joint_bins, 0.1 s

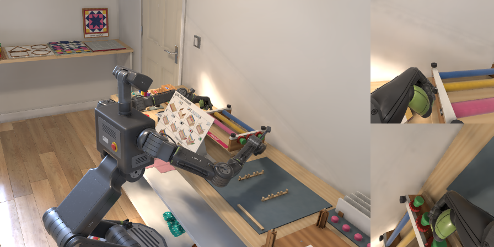R joints 59 52 -48 76 85 -45 101, 674 -291 889, 48 86 -17, 57 -46 -68, 0, tips 21 44 81, 17 49 125, 6 43 74, -10 40 66, -22 39 59. L joints 73 25 -56 51 86 -39 16, 744 126 895, 20 -65 -74, -96 1 -27, 0, tips 21 -44 80, 17 -48 125, 6 -43 74, -10 -40 66, -22 -38 60. Torso joints 279. Base. Camera -837 -1359 1857, 61 66 -44, 75 -66 6

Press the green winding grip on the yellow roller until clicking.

128 128 128 129 127 128 130 0 128 128 128 128 130 128 128 128 128 128 128 128 128 128 128 128 128 128 128 127 128 129 0 128 128 128 128 128 128 128 128 128 128 128 128 128 128 128 128 128 128 128
